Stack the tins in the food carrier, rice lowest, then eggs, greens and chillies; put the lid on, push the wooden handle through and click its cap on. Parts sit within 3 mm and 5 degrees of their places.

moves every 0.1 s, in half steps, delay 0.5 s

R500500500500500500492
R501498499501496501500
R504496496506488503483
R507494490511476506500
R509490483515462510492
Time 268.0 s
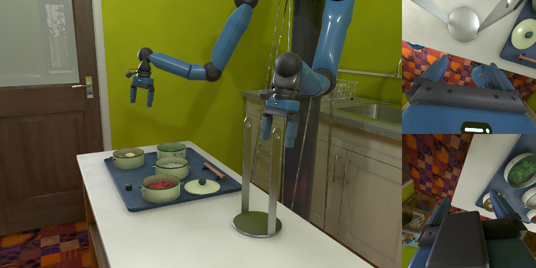C516 R426578661486599497584510446094e512539668 L557577502488599488449504586094e610540570

R511488477523446514500
R514484472527434519492
R517482469531428520500
R516480468531426520491
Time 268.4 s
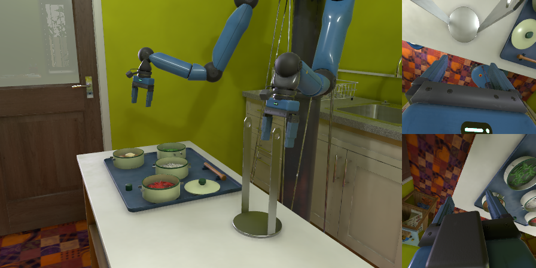C516 R427577661484599499587513452077e513539667 L557577502488599488449504586094e610540570

R514480466531424520500
R516480465532422521492
R517480463532422521500
R516480462532424519491
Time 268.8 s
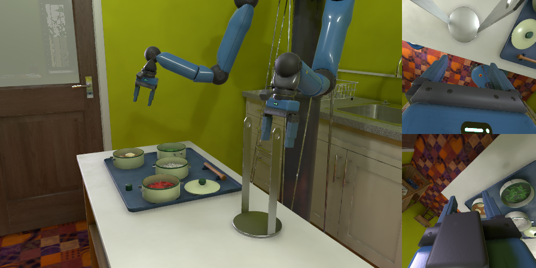C516 R429574655471596507596529497061e520542665 L557577501488599488449504586094e610540570

R517480461532424519500
R519480459532424521495
R519482459532424521500
R519482459531424520500
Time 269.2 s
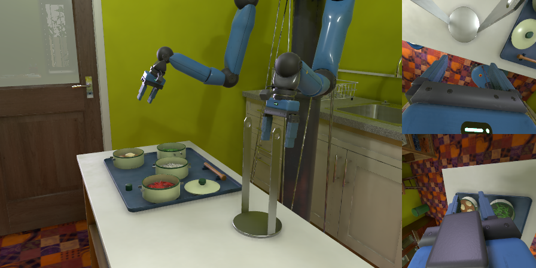C516 R433570647452587507574536557044e532545665 L557577501488599488449504586094e610540570

R517482463527432519500
R516486470523444514500
R511490477517458511500
R506494486510474507500
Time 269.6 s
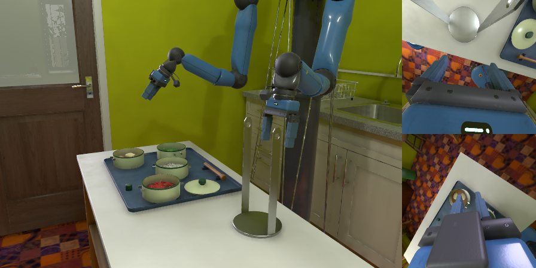C516 R437565638438578495523524594030e542547667 L557577501488599488449504586094e610540570

R504496493506486503500
hold
hold
R500500500500500500500
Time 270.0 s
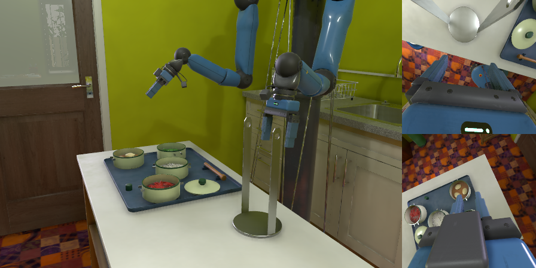C516 R441562631435573479475505597030e549547669 L557577502488599488449504586094e610540570

B501503500
B502513500
B504525499
B506537499
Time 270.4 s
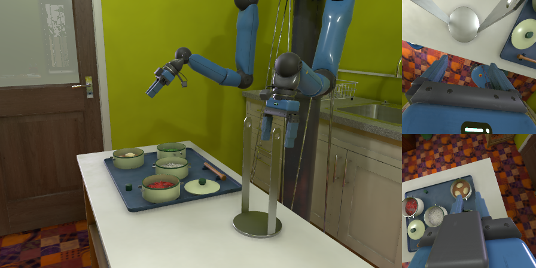C516 R441561630435572476466500594030e550547670 L557577501488599488449504586094e610540570

B508546499
B510554498
B511559498
B511561498
B510560498
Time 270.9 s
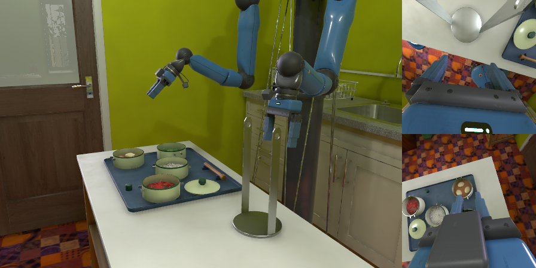C516 R444562627435572476466501594030e553547665 L559577499489599488449505586094e614540566

B510556498
B509550499
B508543499
B506533499
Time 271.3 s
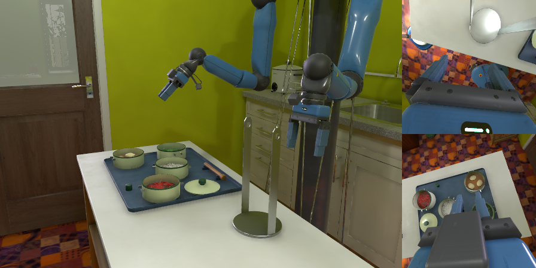C516 R459561608435572476466500594030e568547647 L574577479488599488450504586094e628540548

B504522499
hold
hold
hold
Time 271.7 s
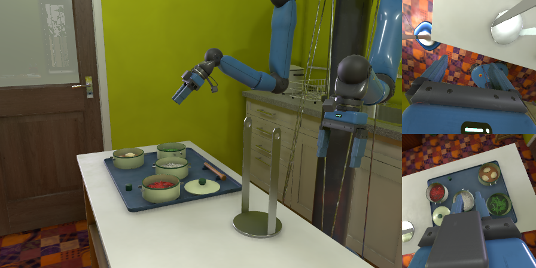C516 R475561589434572477467500594030e584547628 L590577460488599489450504587094e643540528

hold
hold
L506502494
hold
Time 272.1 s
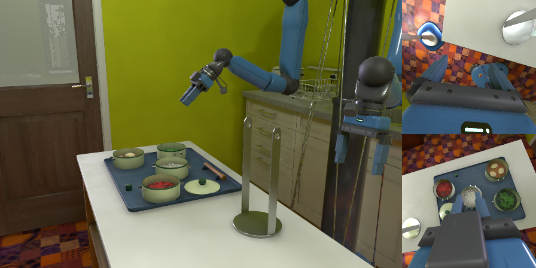C516 R482561580434572477467500594030e590547620 L596578451488599489450503587094e650540520

hold
hold
hold
R499502501 L499500501
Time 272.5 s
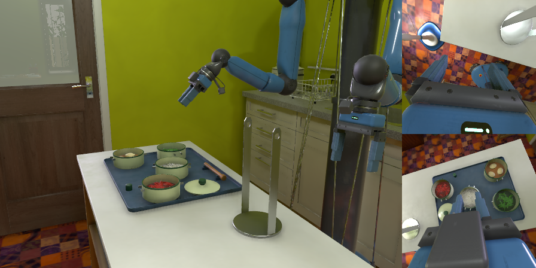C516 R481562582435572477467500594030e590547620 L595577453488599488450504587094e649540520

R500510500e500510500 L500510500e500510500
R501520499e500522500 L501522499e500524500
R501532499e500536500 L501534499e500536500
R501542499e500540500 L501542499e500542500
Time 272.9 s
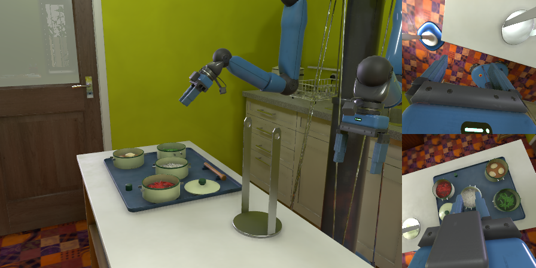C516 R481561581434572477467500594030e590547620 L596577452488599489450504587094e649540520

R500550500e504542501 L500550500e501544501
R499548501e503540500 L499548501e501542501
R500544503e501540501 L500542503e501540501
R501540501e500540500 L500538500e500540500
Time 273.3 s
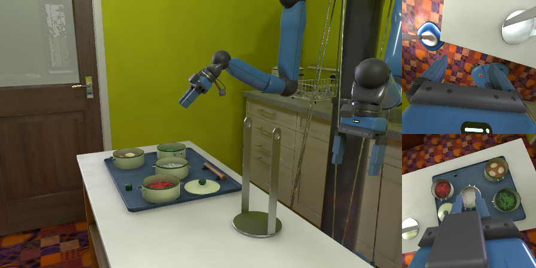C516 R481564582435572477467500594030e590550620 L595580452488599489450504587094e649542520

R501540499e500540500 L501540499e500540500
R501540499e500540500 L501540499e500540500
R500540500e500540500 L500542500e500540500
R499538501e500540500 L499538501e500540500
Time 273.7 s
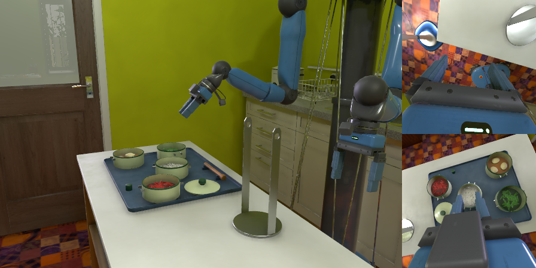C516 R481574581435572477467500594030e590559620 L595590452488599489450504587094e650551520

R499536501e499540499 L499536501e500540500
R500538500e500540500 L500536500e500540500
R501540499e500540500 L501540499e500540500
R501540499e500540500 L501540499e500540500
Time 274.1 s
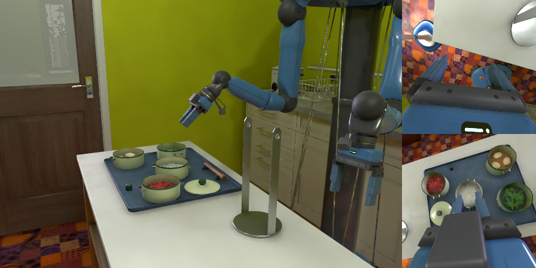C516 R481583581435572477467500594030e591568620 L595599452488599489450504587094e650560520

R501540501e500540500 L500540500e500540500
R501538501e500540500 L500538500e500540500
R500534500e499540499 L500534500e500540500
R500526500e494540497 L501526501e499540499
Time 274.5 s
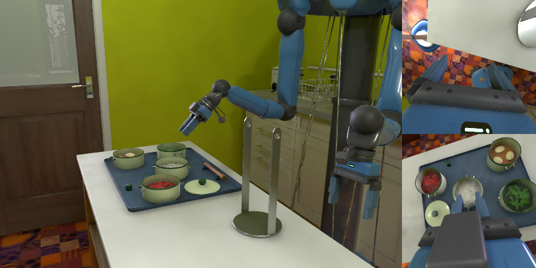C516 R481592582435572477467500594030e591576620 L595608452488599489450504587094e650569520

R500516500e496528499 L501516501e499526499
hold
hold
hold
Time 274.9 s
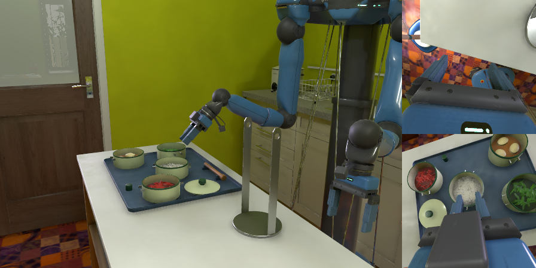C516 R481601582435572477467500594030e591585620 L595617452488599489450504587094e650578520

hold
hold
R496502496500504500500
R493504490500508500497
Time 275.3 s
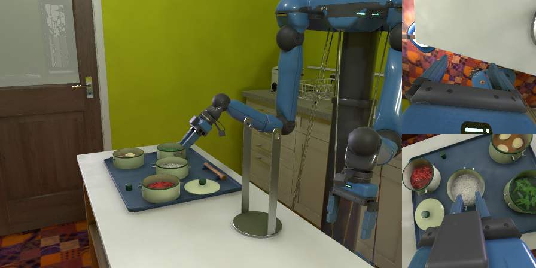C516 R481605581435572477467500594030e590591620 L595621452488599489450504587094e649584520

R487506482500516500500
R481508473500522500500
R476510468500530500500
R473514462500534500497
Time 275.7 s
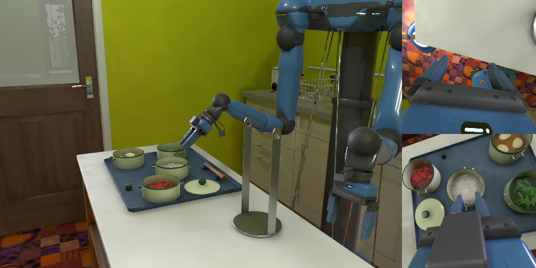C516 R481605581434572477467500594030e590591620 L595621452488599489450504587094e649583520

R471514458500536500500
R471514455500538500500
R473512456500538500500
R473512459500536500500
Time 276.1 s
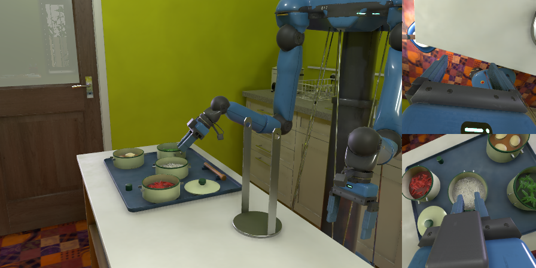C516 R478607577432572486481500598027e586591618 L595621452488599489450504587094e649583520

R477510463500530500500
R484508470500524500500
R489506480500518500500
R493502490500510500500
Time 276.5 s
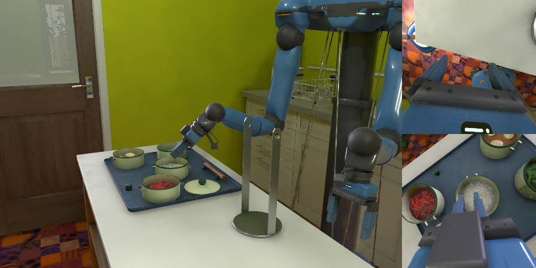C516 R471610567431572506509500600024e576589610 L595621452488599489450504587094e649583520

R497500494499504499500
R500500497
hold
hold
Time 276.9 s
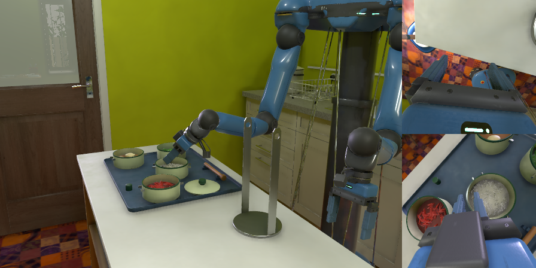C516 R467612560434572521530500595024e566585599 L595621452488599489450504587094e649583520

R500500500
hold
hold
hold
R494510503
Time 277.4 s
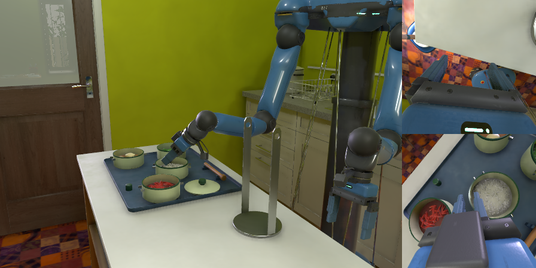C516 R466612559435572523533500594024e564584597 L595621452488599489450504587094e649583520

R487520504
R484530504501502501500
R486536506
R490530504
R494516503
R499506501
hold
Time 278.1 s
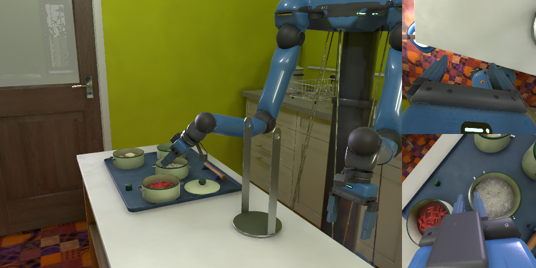C516 R465615559435572523534500594024e563583597 L595621452488599489450504587094e649583520

hold
R500500500500500500476
hold
hold
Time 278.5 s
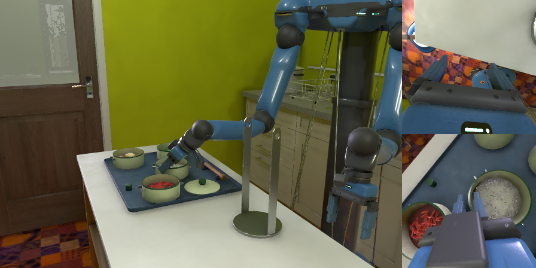C516 R462621560435572524534499594024e562583597 L595621452488599489450504587094e649583520

hold
hold
hold
hold
hold
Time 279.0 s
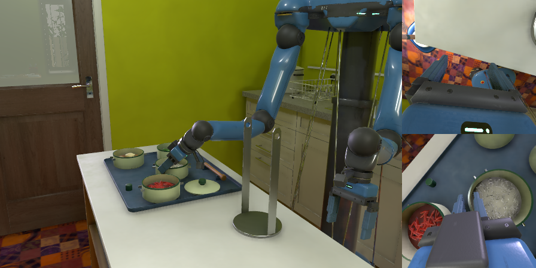C516 R462621560435572524534500594017e562583597 L595621452488599489450504587094e649583520

R501490501
R504478501500498500500
R513470498500496500500
R527466496501494501500
R548466494501488501500
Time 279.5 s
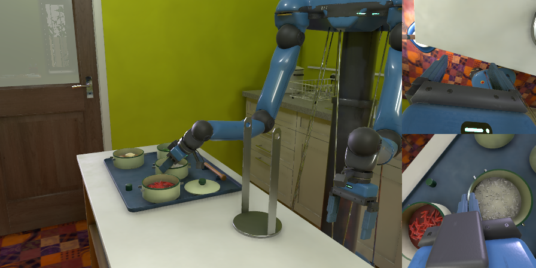C516 R462621560435572524534500594006e562583597 L595621452488599489450504587094e649583520

R565470491503484500500
R580478484503480500500
R589482478501476501500
R589476472501474501500
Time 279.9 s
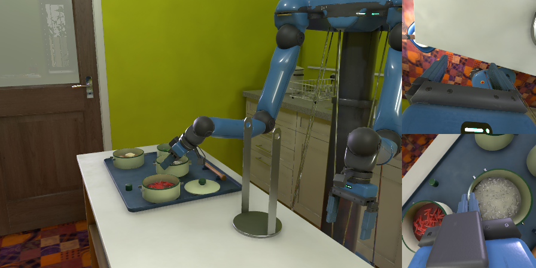C516 R464617560434572522532501595006e563584598 L595621452488599489450504587094e649583520

R586464467501472499500
R583450461501470499500
R580442458501470501500 L500500500
R579440457501470501500
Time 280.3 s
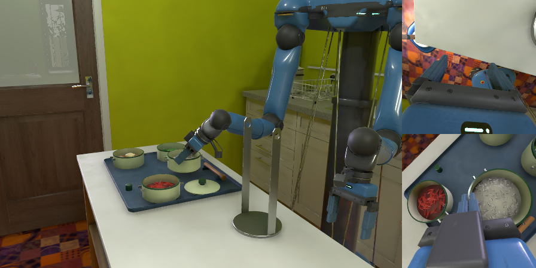C516 R479612557432572513520501598006e573587603 L595621452488599489450504587094e649583520

R579440457501470501500
R579440457501470501500
R579440454500468500500
R576442454501468499500
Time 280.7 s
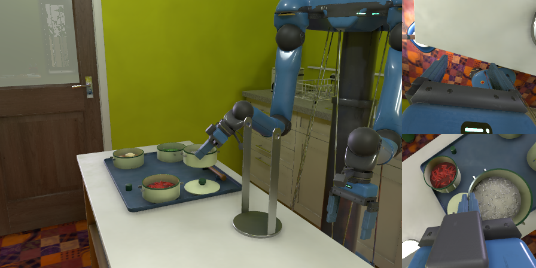C516 R498603549431572498498501600006e583590610 L595621452488599489450504587094e649583520

R575446456501468501500
R570450454501466501500
R566456456500464500500
R563460456500464500500
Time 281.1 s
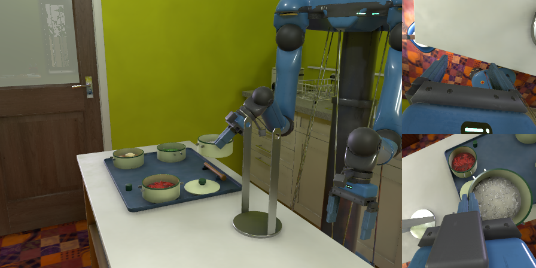C516 R516590540432572483476500597006e586590611 L595621452488599489450504587094e649583520

R560462456501464501500
R560462456501462501500
R560462456501462501500
R562464457501464501500
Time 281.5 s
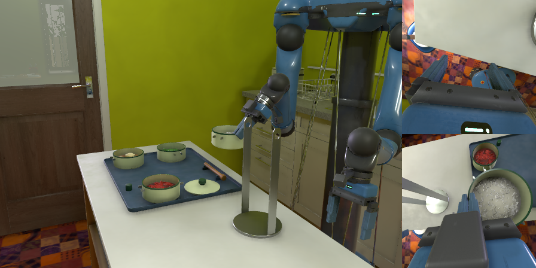C516 R532579531439572467452500588006e587590608 L595621452488599489450504587094e649583520

R562464457500464500500
R562462460500464500500
R562462460500464503500
R562464460500464503500
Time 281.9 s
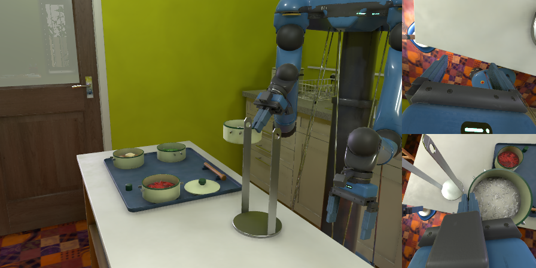C516 R545572521451572451430501571006e587589602 L595621452488599489450504587094e649583520

R559464460500464500500
R548464454500464500500
R534466446500464503500
R515468439500464503500
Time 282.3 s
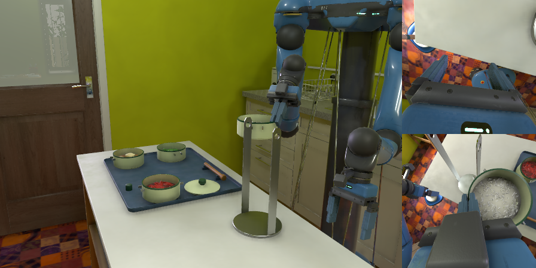C516 R559564512466572440413501550006e586587594 L595621452488599489450504587094e649583520

R497470435500466503500
R483474438499472501500
R478480445499480501500
R480484461500486503500
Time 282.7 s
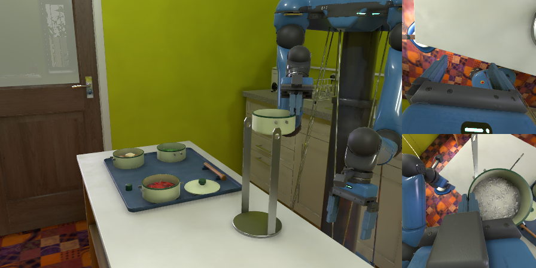C516 R571557502484572432403501524006e586583584 L595621452488599489450504587094e649583520

R487488476500492503500
R493494490
R499496499499500501500
hold
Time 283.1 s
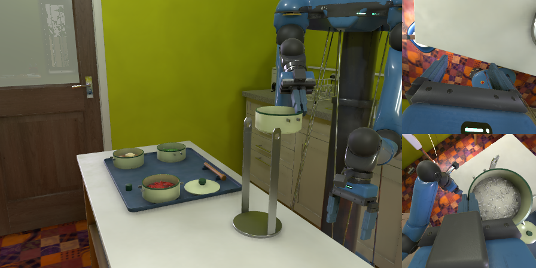C516 R570551488501572430400501500006e580577573 L595621452488599489450504587094e649583520

hold
R499498501500500503500
hold
hold
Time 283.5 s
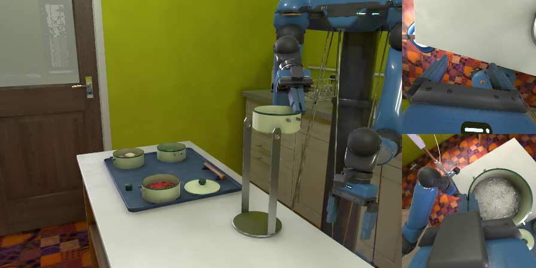C516 R568550483504572431400500494006e577573568 L595621452488599489450504587094e649583520

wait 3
R501496501
hold
hold
R491496497
R477496492
R463496483501502501500
R455500478
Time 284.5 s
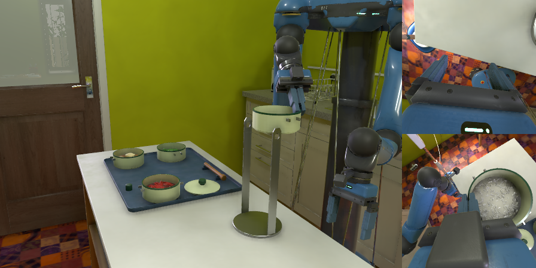C516 R567550483504572431400500494006e577573568 L595621452488599489450504587094e649583520

R463510483500502503500
R474520492500502503500
R489536497
R497554500
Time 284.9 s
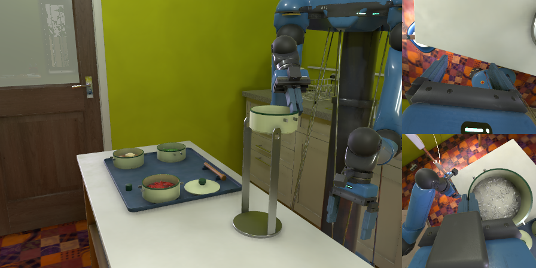C516 R564550481504572431400500494006e576572567 L595621452488599489450504587094e649583520

R500574503
R500588503
R500596503
R500598503
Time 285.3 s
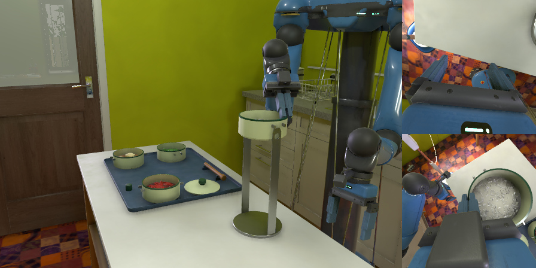C516 R557554478503573431400500496006e572571567 L595621452488599489450504587094e649583520

R500598503
R501598501
R501598501
R500596503
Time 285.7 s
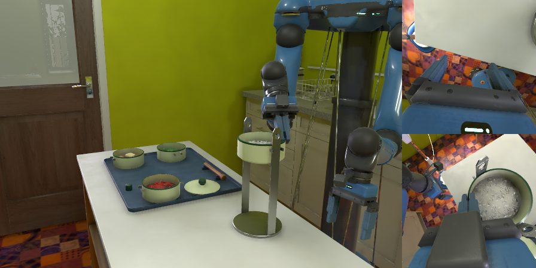C516 R557571477503573431400500495006e575578575 L595621452488599489450504587094e649583520

R500594503
R500588503
R501568501
R501546501
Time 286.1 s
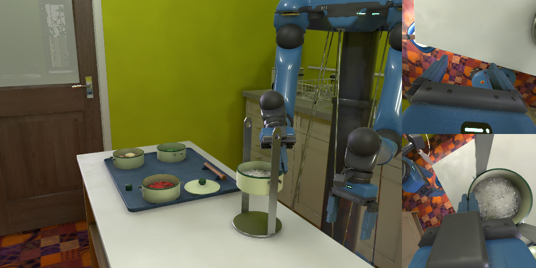C516 R557594477503573431400500495006e579583586 L595621452488599489450504587094e649583520

R501524501
R500510503
hold
hold
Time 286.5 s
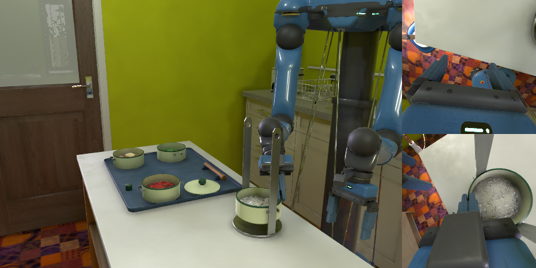C516 R557615478503573432400500496006e581586592 L595621452488599489450504587094e649583520

R500500500500500500512
hold
hold
hold
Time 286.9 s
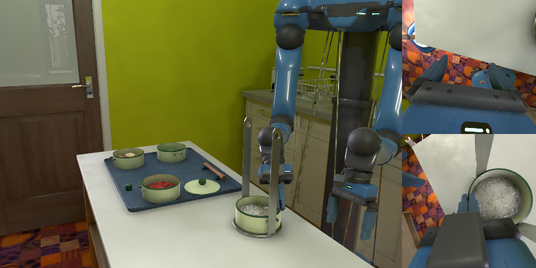C516 R557620478503573431400500496006e581586593 L595621452488599489450504587094e649583520

hold
hold
hold
hold
R500492503
